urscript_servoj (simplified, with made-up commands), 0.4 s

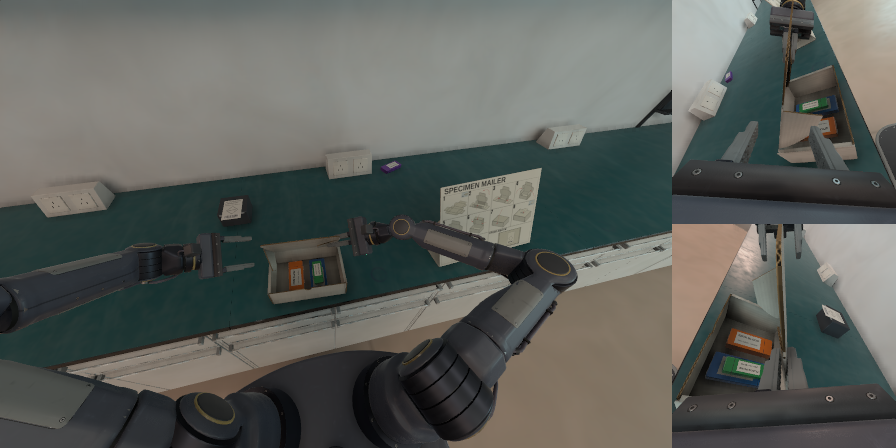R joints 64 70 77 114 -42 31 -91, 470 -84 175, 27 87 -42, 84 0 55, 7. L joints 46 28 33 112 41 47 -159, 455 158 211, 28 -84 -46, -85 1 -53, 64. Torso joints 579. Base. Camera 49 -15 740, 65 -13 -75, -20 -98 0
right: servoj([1.1154, 1.2143, 1.3512, 1.9818, -0.7329, 0.5456, -1.5869])
right: rq_move(238)
left: servoj([0.8106, 0.4804, 0.5686, 1.9577, 0.7223, 0.8206, -2.7762])
left: rq_move(107)
set_torso([0.579])
set_base([0.000, 0.000, 0.0000])

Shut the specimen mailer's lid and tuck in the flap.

right: servoj([1.1130, 1.2150, 1.3479, 1.9777, -0.7332, 0.5479, -1.5862])
right: rq_move(240)
left: servoj([0.4861, 0.3309, 0.4191, 1.7792, 0.3895, 0.8702, -2.1701])
set_base([0.000, 0.000, -0.0001])
